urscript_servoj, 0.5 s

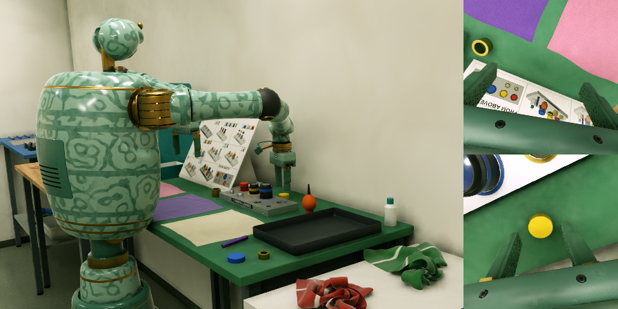R joints 97 31 -112 70 -105 82 -142, 576 -232 895, 0 0 -100, 39 92 0, 54. L joints 114 30 -110 111 125 -88 103, 431 108 1004, 1 -1 -100, 0 100 -1, 110. Torso joints 335. Base. Camera -801 -1448 1336, 67 72 -17, 72 -69 -5
servoj([1.6909, 0.5361, -1.9605, 1.2296, -1.8396, 1.4231, -2.4860]) # right
rq_move(129) # right
servoj([1.9849, 0.5242, -1.9259, 1.9380, 2.1810, -1.5295, 1.7936]) # left
rq_move(0) # left
set_torso([0.335])
set_base([0.000, 0.000, 0.0000])

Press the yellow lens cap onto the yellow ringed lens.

servoj([1.6850, 0.5308, -1.9597, 1.2165, -1.8364, 1.4221, -2.4946]) # right
rq_move(136) # right
